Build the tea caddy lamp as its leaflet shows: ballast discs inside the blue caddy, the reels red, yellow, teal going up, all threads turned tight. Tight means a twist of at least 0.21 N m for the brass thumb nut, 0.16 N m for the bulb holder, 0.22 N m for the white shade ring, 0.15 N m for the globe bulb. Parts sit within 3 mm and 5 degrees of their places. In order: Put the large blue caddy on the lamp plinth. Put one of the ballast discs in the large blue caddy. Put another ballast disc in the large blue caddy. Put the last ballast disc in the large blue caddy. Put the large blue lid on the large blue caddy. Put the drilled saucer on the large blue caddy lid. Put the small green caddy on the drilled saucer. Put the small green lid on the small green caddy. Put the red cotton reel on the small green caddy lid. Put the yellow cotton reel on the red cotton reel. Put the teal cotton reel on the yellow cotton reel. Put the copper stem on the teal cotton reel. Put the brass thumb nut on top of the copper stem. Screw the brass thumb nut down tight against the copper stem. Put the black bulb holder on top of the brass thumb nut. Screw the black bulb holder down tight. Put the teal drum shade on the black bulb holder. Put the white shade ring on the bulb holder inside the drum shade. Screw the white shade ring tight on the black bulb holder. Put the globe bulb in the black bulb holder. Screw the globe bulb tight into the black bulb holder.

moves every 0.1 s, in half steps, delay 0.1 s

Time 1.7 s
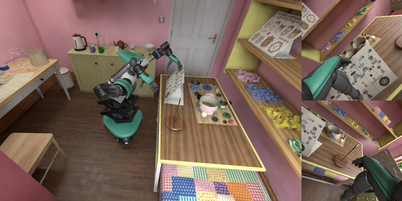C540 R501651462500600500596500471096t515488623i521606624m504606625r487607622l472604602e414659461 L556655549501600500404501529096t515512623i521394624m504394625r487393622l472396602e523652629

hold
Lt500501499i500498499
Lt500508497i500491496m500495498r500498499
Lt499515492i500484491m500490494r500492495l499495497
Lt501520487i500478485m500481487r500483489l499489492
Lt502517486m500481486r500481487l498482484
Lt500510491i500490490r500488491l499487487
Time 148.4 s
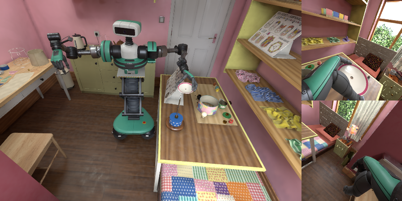C540 R354626476517599502512500401039t515510625i515583626m506544574r490540566l479539559e326630564 L568648467465563430415510552096t515516620i521400626m503388624r487401622l472400605e580626597

L455492436
L447502420
L452508429
L467508452
L484504479
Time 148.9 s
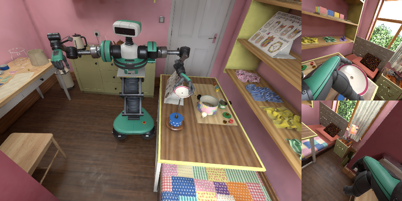C540 R354626476517599502512500401039t515510625i515583626m506544574r490540566l479539559e326630564 L558647452465563431415510552096t515516620i521400626m503388624r487401622l472400605e583627579

L494500494
Lt498496501
hold
L500500500
L500502500t500496501m501509502
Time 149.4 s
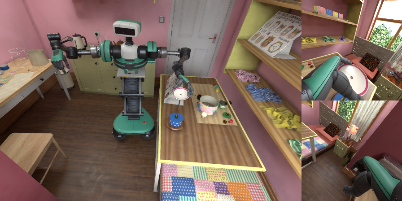C540 R354626476517599502512500401039t515510625i515583626m506544574r490540566l479539559e326630564 L556648449465563430415510552096t515516620i521400626m503388624r487401622l472400605e583628575

L501506502
L501510502
L501512502
L500510500
L500506500
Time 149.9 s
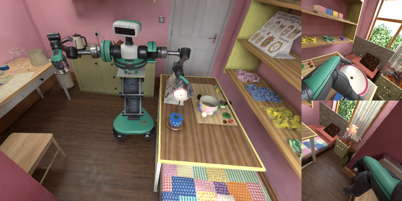C540 R354626476517599502512500401039t515510625i515583626m506544574r490540566l479539559e326630564 L556650449465563430415510552096t515516620i521400626m504388624r487401622l472400605e583628576

hold
hold
hold
L498506501
L498518501500498500500
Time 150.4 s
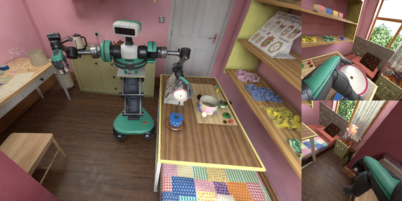C540 R354626476517599502512500401039t515510625i515583626m506544574r490540566l479539559e326630564 L556651449465563430415510552096t515516620i521400626m504388624r487401622l472400605e583628576

L498528501
L500532500500496500500
L500532500500496500500
L498532501500496500500
L498548501500494500500
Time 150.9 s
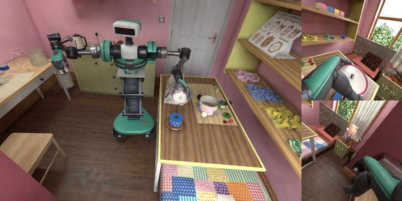C540 R354626476517599502512500401039t515510625i515583626m506544574r490540566l479539559e326630564 L556657449467563430414510550096t515516620i521400626m504388624r487401622l472400605e583629575

L499572503500492500500
L499592503500488500500
L500596500500488500500
L498596501500488500500
L498596501500488500500
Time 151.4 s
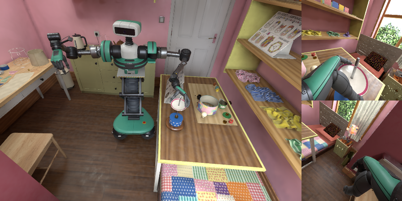C540 R354626476517599502512500401039t515510625i515583626m506544574r490540566l479539559e326630564 L556675449472563427410510543096t515516620i521400626m504388624r487401622l472400605e583631570

L499588503500490500500
L501572502500492500500
L501552502500492500500
L498534501
L498516501
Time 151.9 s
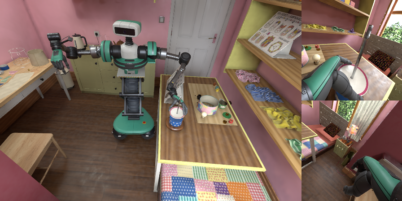C540 R354626476517599502512500401039t515510625i515583626m506544574r490540566l479539559e326630564 L556695449478562425407510536096t515516620i521400626m504388624r487401622l472400605e581637563

hold
hold
L500500500
L500504500
L501508502
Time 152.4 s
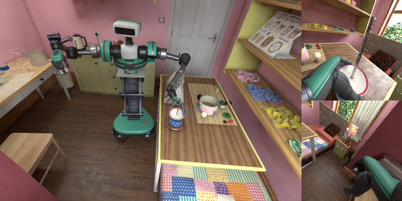C540 R354626476517599502512500401039t515510625i515583626m506544574r490540566l479539559e326630564 L556698449478562425407510535096t515516620i521400626m504388624r487401622l472400605e581638562

L501508502
L500510500
L500510500
L501510502
hold
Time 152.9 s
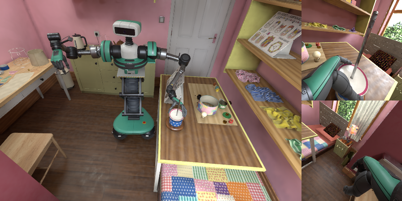C540 R354626476517599502512500401039t515510625i515583626m506544574r490540566l479539559e326630564 L556700449478562425407510535096t515516620i521400626m504388624r487401622l472400605e581638561

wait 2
Lt500497501m500506501
Lt500499500m500502500
Lt500501500i500499500m500499500r500499500
Lt500502499i500498499m500499499r500498500l500499499
Lt500502499m500498499r500497500l500498499
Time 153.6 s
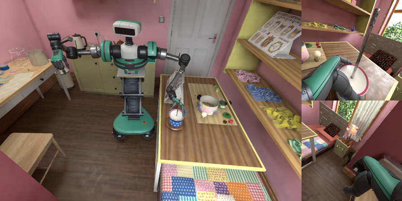C540 R354626476517599502512500401039t515510625i515583626m506544574r490540566l479539559e326630564 L556701449478562425407510535096t515517620i521399626m504387623r487401622l472400605e581639561

Lt500502498i500497499m500498498r500497500l500497498
Lt500505497i500489496m500494496r500492499l500493496
Lt502511494i500478488m500491492r500482492l499484488
Lt500515490i500475485m500489490r501480489l498481484
Lt499511491i500484489m500491492l498486487
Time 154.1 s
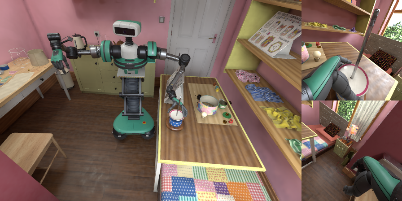C540 R354626476517599502512500401039t515510625i515583626m506544574r490540566l479539559e326630564 L556701449478562425407510535096t516524617i520391623m504381619r487390620l472391599e581639561

Lt499504495i501491492r500493494
Lr500494495
Lt500499501
Lr500497498
hold
